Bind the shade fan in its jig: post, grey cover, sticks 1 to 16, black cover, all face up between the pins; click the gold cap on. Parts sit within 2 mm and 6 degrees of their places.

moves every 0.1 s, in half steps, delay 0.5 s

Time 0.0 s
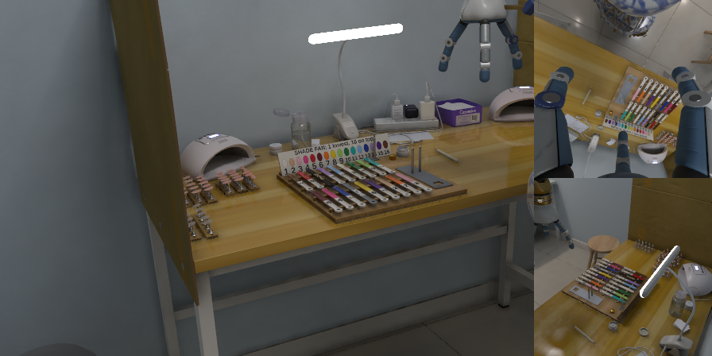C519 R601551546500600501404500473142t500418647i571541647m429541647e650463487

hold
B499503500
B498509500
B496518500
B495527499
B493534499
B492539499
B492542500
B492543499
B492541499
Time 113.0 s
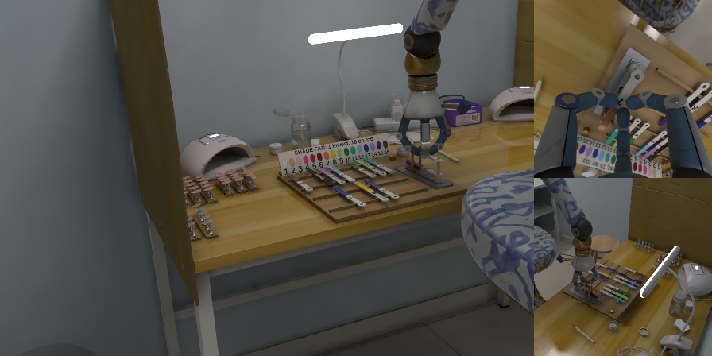C519 R577600562503600501407503464012t500484633i511507632m489507632e597478511

R501518498t500501500i500499500m500499500
Rt500499500i501500500m499500500
Rt500498500i502501500m498501500
Rt500497500
Rt500497500i503502500m497502500
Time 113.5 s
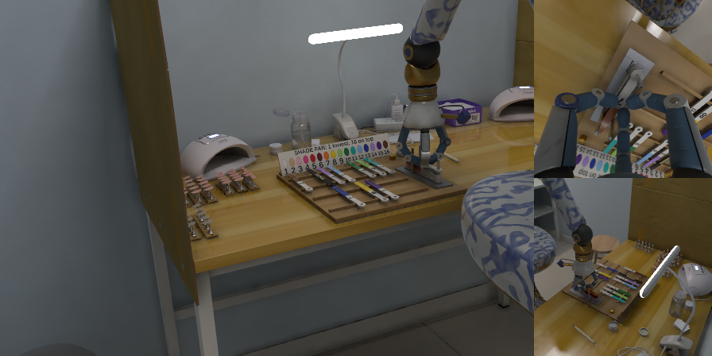C519 R577607563503600501407503464012t500484633i511507632m489507632e595482515

Rt500499500i503502500
Ri503501500m497501500
hold
Rt500501499
hold
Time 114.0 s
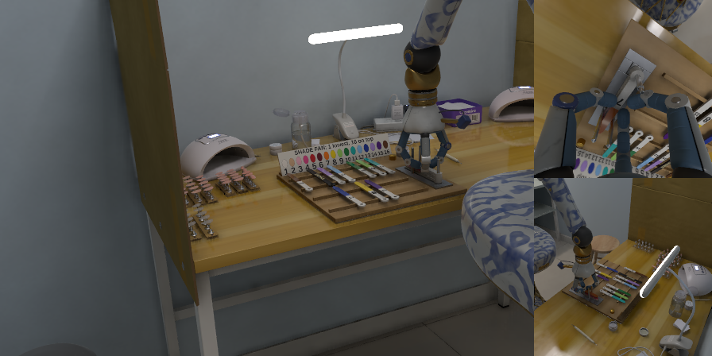C519 R577608562503600502407503464017t500481633i513508632m488508632e595482515

hold
R500494500
R496486498
R481484489
R461486479
R439492465
R427496453497500501500
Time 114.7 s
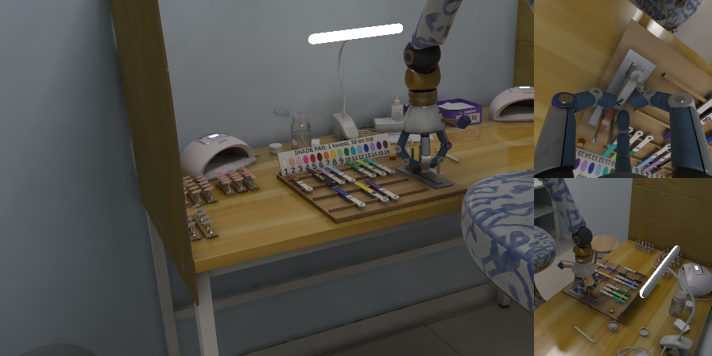C519 R577608562503600502407503464020t500482632i515509632m485509632e595482515

R421502446
R421506446
R423510447
R428512449
R444516458
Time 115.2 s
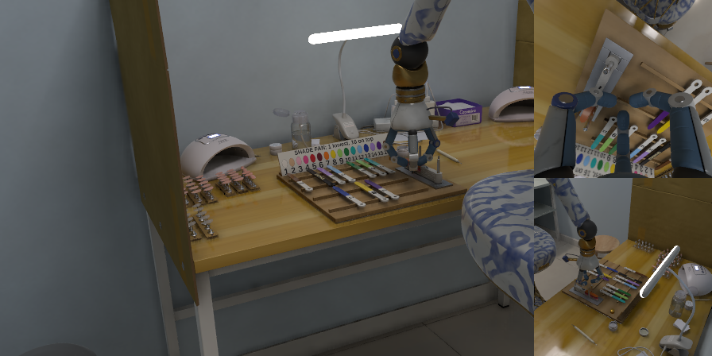C519 R565605555503600501407503464020t500482632i515509632m485509632e590480510

R463516471501502503500
R482510486
R493504495499500502500
R500500500
hold
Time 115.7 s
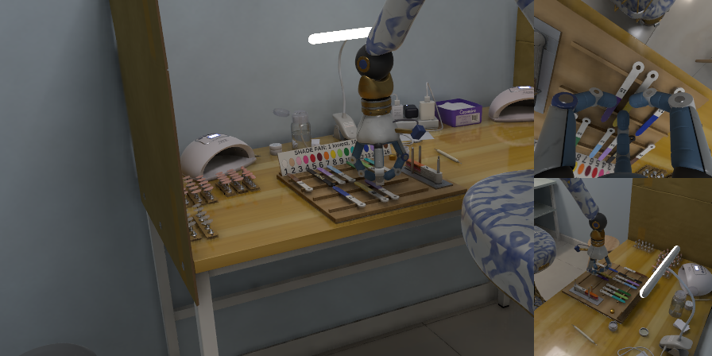C519 R546608542503600501407503464020t500482632i515509632m485509632e580482505

hold
hold
R502508501
R502514501
R502514501
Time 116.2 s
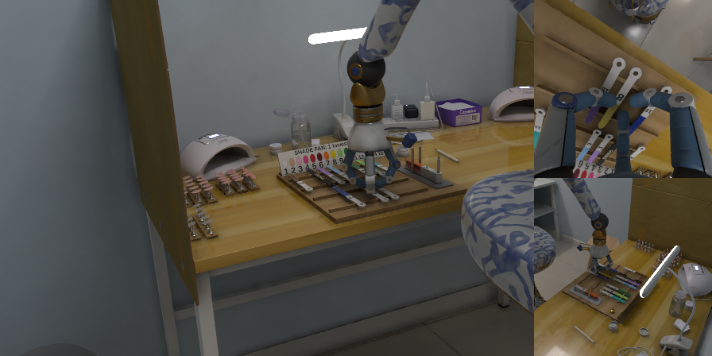C519 R544609540502600500407502464020t500482632i515509632m485509632e579483505

R500510500
hold
hold
Rt500503500i498498500m502499500
Rt500505500i496497500m504497500
R500500500
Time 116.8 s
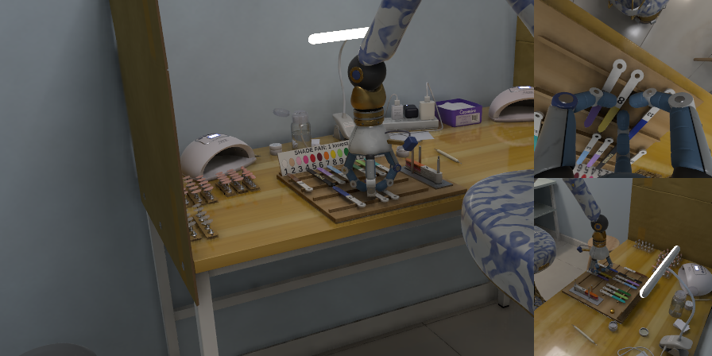C519 R544612541502600500407502464020t500482632i515509632m485509632e578484506

Rt500501500i498499500m504497500
Rt500499500i501500500m504497500
Rm504497500
Rt500502499i498498499m501498499
Rt500503498i497498498m500499498
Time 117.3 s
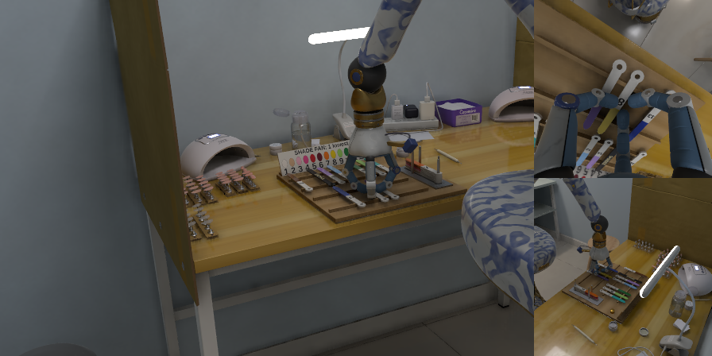C519 R544612541502600500407502464015t500484633i513508633m487508633e578484506

Rt500504498m500499498
Rt500503499i498498499
Ri499498500m500498499
hold
hold
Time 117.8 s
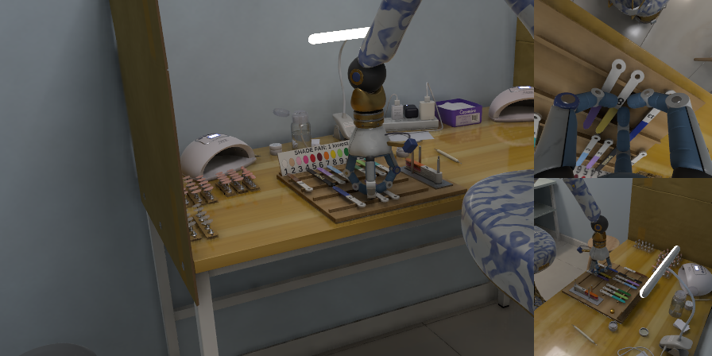C519 R544612541502600500407502464013t500483633i512507632m490507633e578484506

R500494500
R502486501
R513476510501500498500
R530468522502500496500e516484489
R550464537502498496500
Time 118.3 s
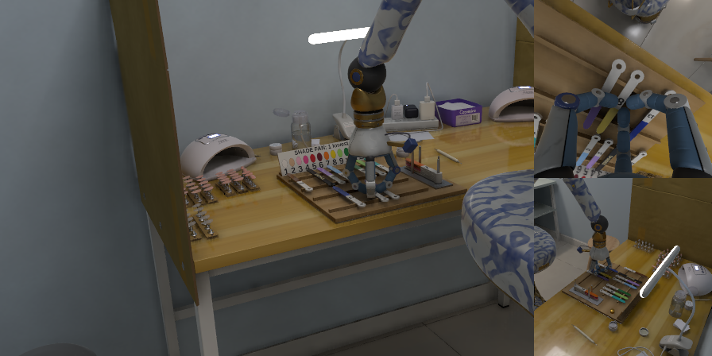C519 R544612541502600500407502464012t500484633i511507632m490507632e578484506

R562462548502498496500
R574464556502500494500
R577466555502500494500
R574470551502500494500
R571476548501500494500
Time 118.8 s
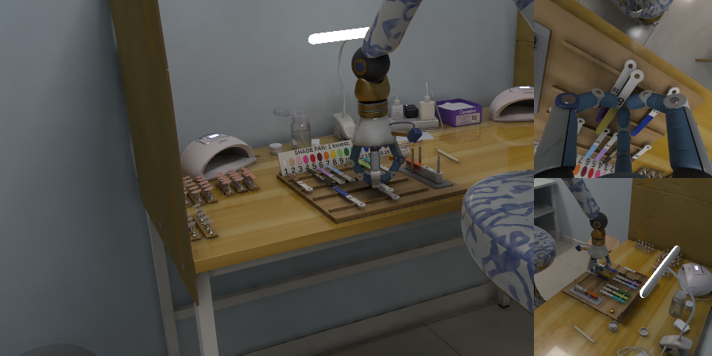C519 R550606545503600501407504464012t500484633i511507632m490507632e582481504

R557486535501500494500
R541492522
R521496511502500496500
hold
hold
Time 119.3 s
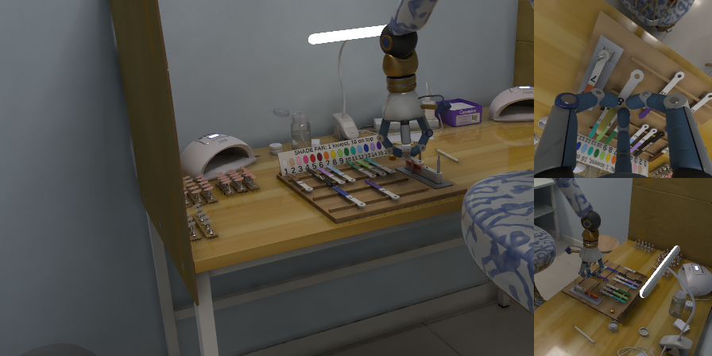C519 R569597559508600503407508464012t500484633i511507632m490507632e592477506

hold
R508502501499500502500
R515504505497500503500
R514506504
R506508502
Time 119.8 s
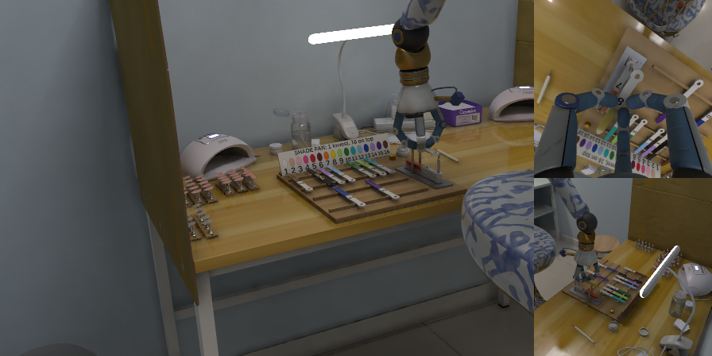C519 R575596562510599503407511464012t500484633i511507632m490507632e594477507

R500510500
R500510500
R500508500
R500508500
R500506500
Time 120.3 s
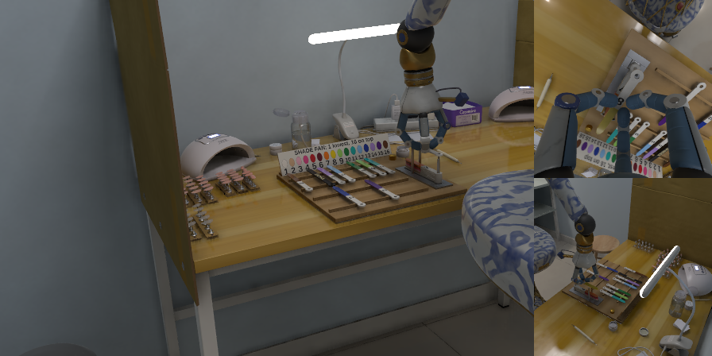C519 R577598562509600502407509463012t500484633i511507632m490507632e595478509

R500504500
R500502500
hold
hold
hold
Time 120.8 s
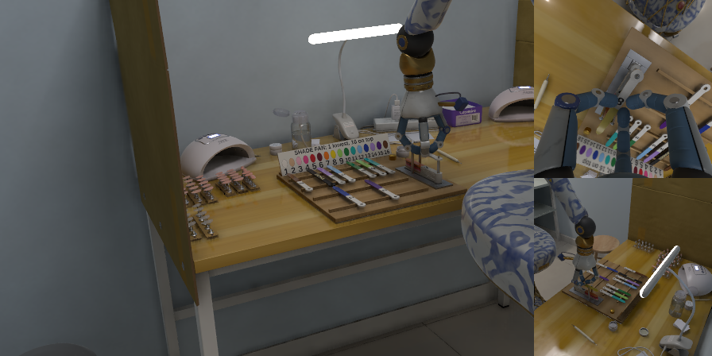C519 R577600562509600502407509463012t500484633i511507632m490507632e594479510

R500516500
R500532500498500499500
R501536498
R501528498i500498499m500499500
R501516498t500501499i500499500
Rt500499500i501500500m499500500
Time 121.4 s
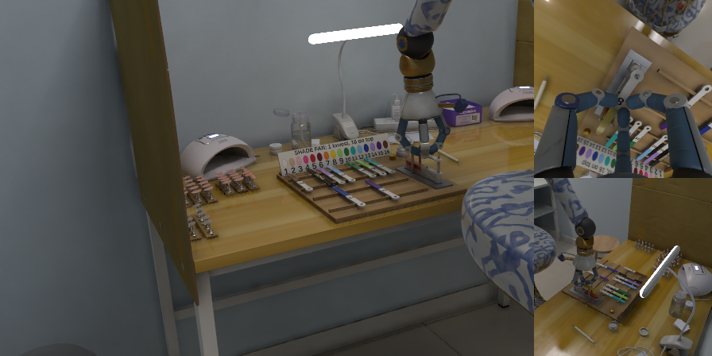C519 R577600562509600502407509463012t500484633i511507632m490507632e594479511

Rt500498500i502501500m499501500
Rt500497500m498501500
Rt500497500i503502500m497502500
Ri503502500m497502500
Rt500501500m497501500
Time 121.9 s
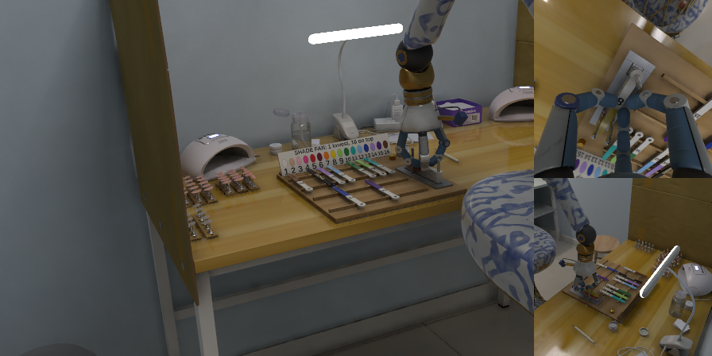C519 R577607562509600501407509463012t500483633i511507632m490507632e592482514

Ri502500500
hold
hold
R500492500
R497486501
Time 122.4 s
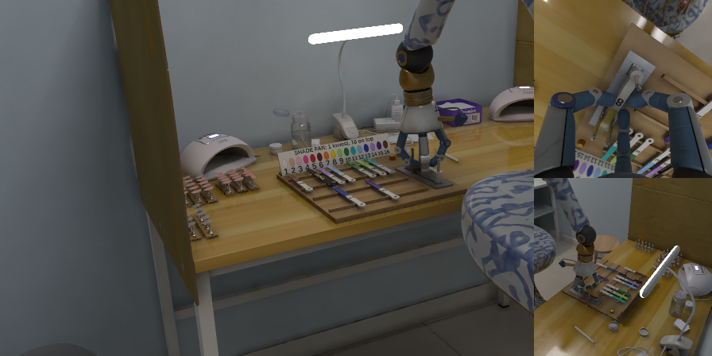C519 R577608562509600501407509463020t500481633i515509632m486509632e592483514

R480482496499500502500
R458482491500500504500
R434482497500500504500e477502488
R419482511500502504500e467512497
R420490535498502504500
R431500555498500504500
R445516568500500504500
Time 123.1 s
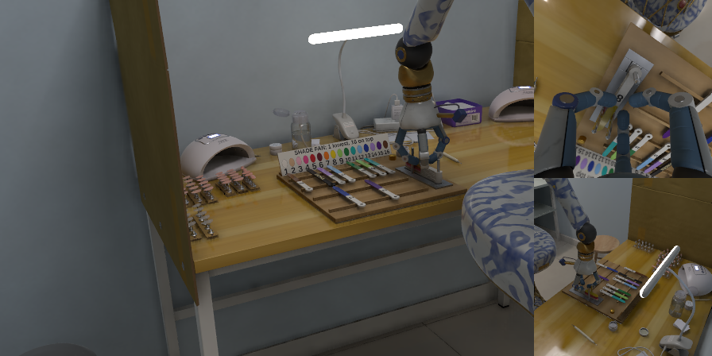C519 R574605562508600501407508463020t500482633i516509632m485509632e592481512

R459526569502500505500
R477532553501500507500
R490534533
R498522514
R498508504
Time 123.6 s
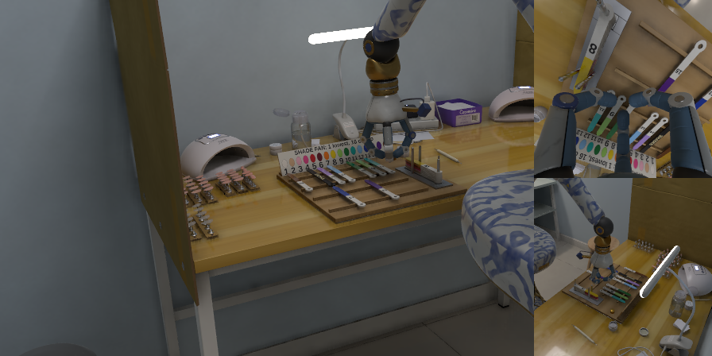C519 R555602569505600500407505464020t500482633i516509632m485509632e584489517

hold
hold
R500506500
R500512500
R500514500
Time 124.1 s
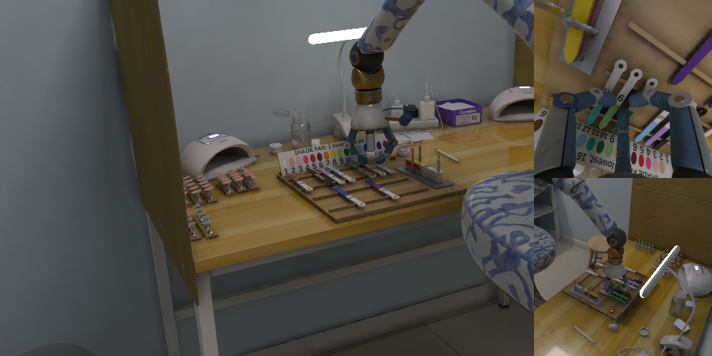C519 R551609579502600500407502464020t500482633i516509632m485509632e582497524

R501510498
hold
hold
R500500500t500503499i498499500m502499500
Rt500505499i496498500m504497500
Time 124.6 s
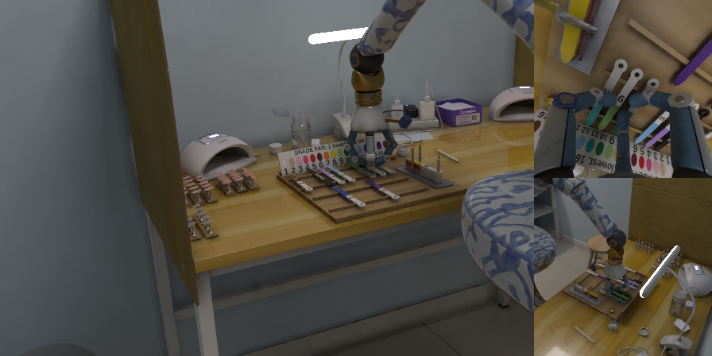C519 R551611579502600501407502464020t500482633i516509632m485509632e582498524

Rt500505500
R500500500t500499500i500500501m504497500
Rt500500499i500499499m500499499
Rt500502498i498498498m501498498
Rm500499499
hold
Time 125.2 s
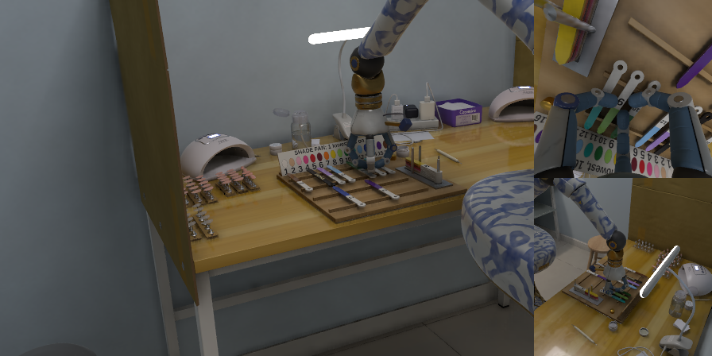C519 R551612579502600501407502464015t500484633i514508633m487508632e582498524

hold
R500492500i500498500
R503484499
R514470487
R531460474502500496500i499499499m501498499
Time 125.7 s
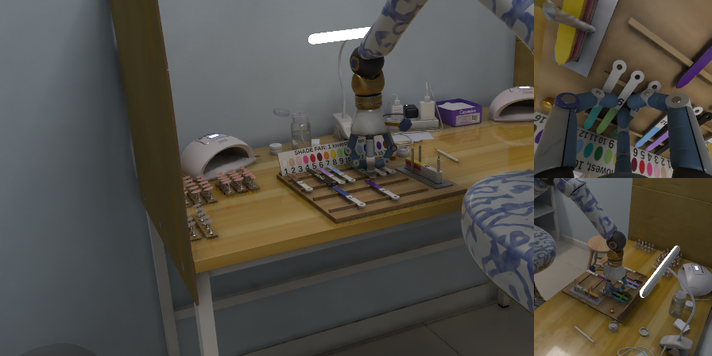C519 R551612579502600501407502464013t500484633i512508632m489508632e582498525

R551448459502500494500
R567444446502498494500
R578448440501498494500
R579460443501500492500
R564482458501500492500
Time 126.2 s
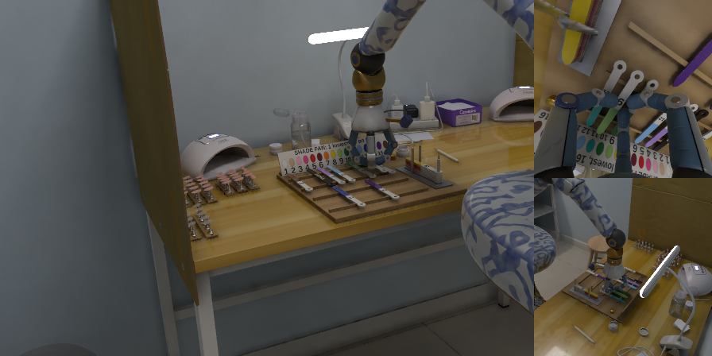C519 R552608577502600501407502464013t500484633i512508632m489508632e584493521

R547500472501500494500
R526506490
R510502498499500497500
hold
R498500499
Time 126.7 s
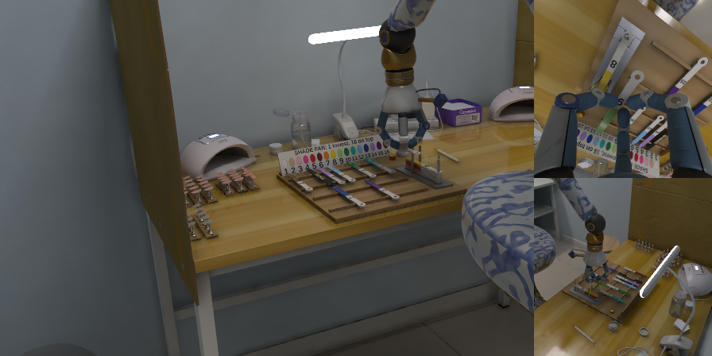C519 R570596564507600504407508464013t500484633i512508632m489508632e593478508

R501500498
R510500502498500506500
R517502505498502510500
R515506506
R506510502498500504500
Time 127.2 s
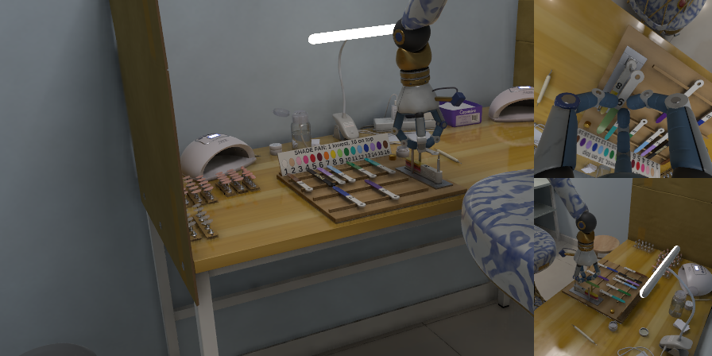C519 R575596562509599504408510463013t500484633i512508632m489508632e594477507

R500512500
R500510500
R498508499
R500506500
R500506500
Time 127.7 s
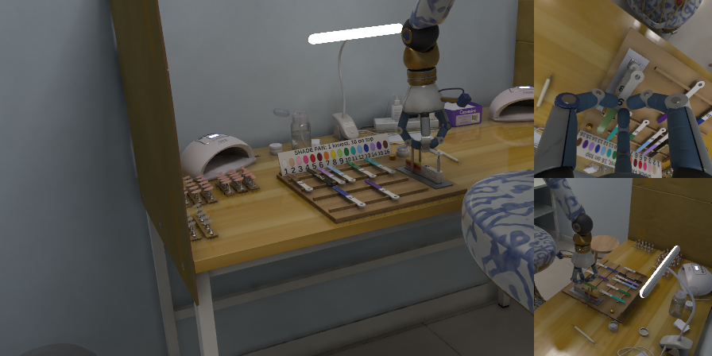C519 R577597562505600503407506464013t500484633i512508632m489508632e597477509

R500504500
hold
hold
R500516500
R500530500503500499500e483514510
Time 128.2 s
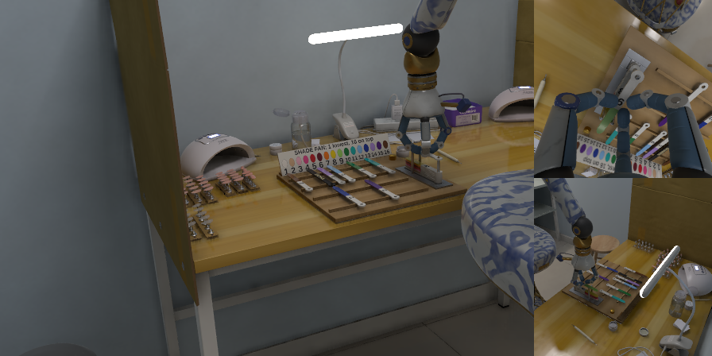C519 R577600562505600502407505464013t500484633i512508632m489508632e596478510

R500532500e482514512
R500524500t500502499i500499500m501499499e489512510
R501514498t500501500m500499500e494506508
Rt500499500i501500500m499500500e499502502
Rt500498500i501501500m498501500
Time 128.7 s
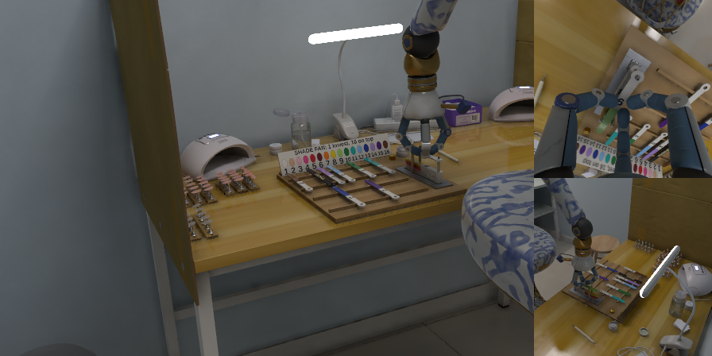C519 R577602562505600502407505464013t500484633i512508632m489508632e595480512

Rt500497500i502501500m497501500
Ri502501500
Rt500499500i502501500m498501500
hold
Rt500501500i502500501m498500501
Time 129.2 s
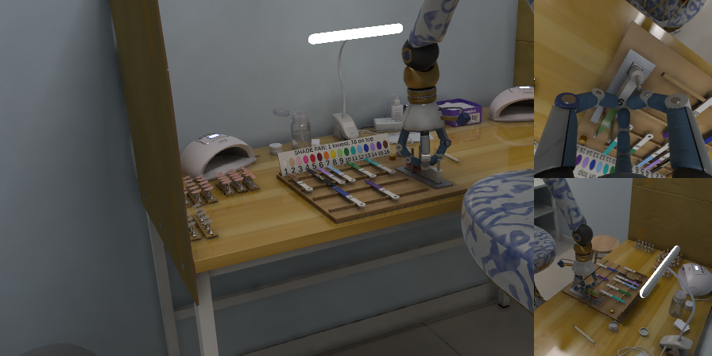C519 R577607562505600503407506464014t500484633i512508632m489508632e593481513

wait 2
R502492501
R497486501
R478486495499500502500
R454492491
R430494496497500501500
R417496506
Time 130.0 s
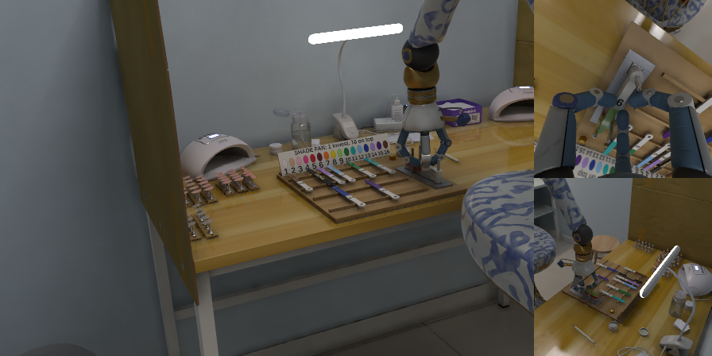C519 R577607562505600503407506464020t500482633i515509633m485509633e594481513

R412500523499500502500
R414506539498500504500
R424514554
R441518562
R458520552500500504500
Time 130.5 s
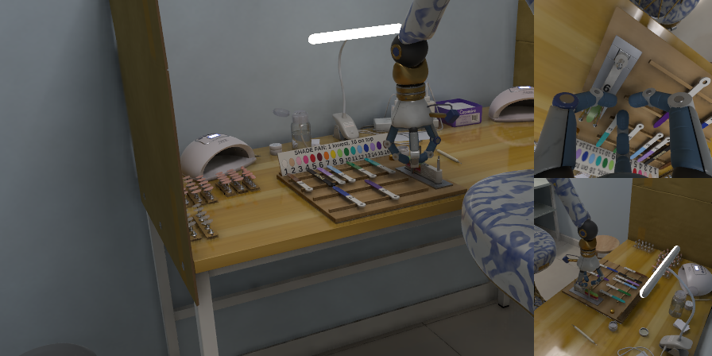C519 R566604561504600502407505464020t500482633i515509633m484509633e589482512

R475520537
R489514521
hold
hold
hold
